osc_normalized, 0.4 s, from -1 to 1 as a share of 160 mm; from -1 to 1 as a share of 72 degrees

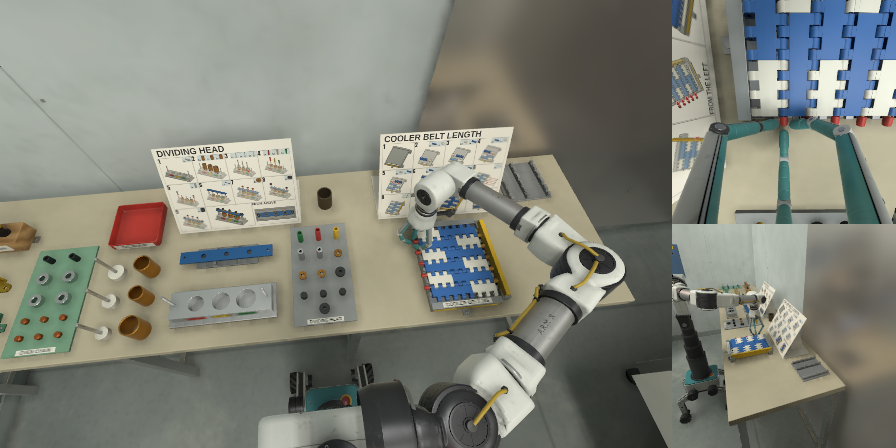R 521 -309 33, 0 -1 -100, -87 50 0, 13, tips 0 -17 198, 13 9 199, -6 3 198. Base. Head -6 60. Camera 65 -16 1002, 49 -5 -87, -10 -99 0

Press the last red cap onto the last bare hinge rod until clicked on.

[-0.009, 0.065, 0.102, -0.007, -0.002, 0.000, 0.79, 0.000, -0.020, 0.002, 0.017, 0.010, 0.000, -0.034, 0.018, 0.003, 0.000, 0.000, 0.000, 0.000, 0.000]
